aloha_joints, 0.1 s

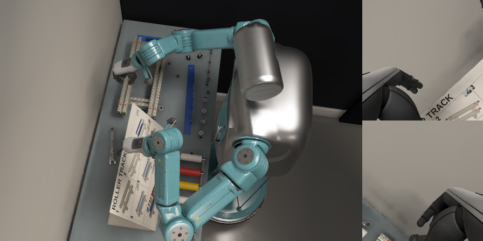R joints 66 9 -44 105 25 -114 50, 521 -59 1089, 0 0 -100, 100 0 0, 8, tips 15 30 124, 16 63 125, 6 44 74. L joints 68 49 -31 135 62 -115 59, 419 236 1143, 0 0 -100, -100 0 0, 96, tips 15 12 123, 21 -106 124, 4 -106 125. Torso joints 336. Base. Camera 262 657 2365, 2 -42 -91, -99 -14 4
[1.189, 0.851, -0.548, 2.352, 1.089, -2.011, 1.024, 1.00, 0.015, 0.012, 0.123, 0.021, -0.106, 0.124, 0.004, -0.106, 0.125, 1.156, 0.164, -0.763, 1.835, 0.433, -1.995, 0.880, 0.09, 0.015, 0.030, 0.124, 0.016, 0.063, 0.125, 0.006, 0.044, 0.074, 0.336, 0.000, 0.000, 0.000]

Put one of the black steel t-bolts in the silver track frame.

[1.236, 0.859, -0.562, 2.347, 1.124, -2.015, 1.041, 1.00, 0.015, 0.012, 0.123, 0.021, -0.106, 0.124, 0.004, -0.106, 0.125, 1.156, 0.156, -0.753, 1.846, 0.422, -2.013, 0.872, 0.09, 0.015, 0.030, 0.124, 0.015, 0.064, 0.125, 0.006, 0.044, 0.074, 0.328, 0.000, 0.000, 0.000]
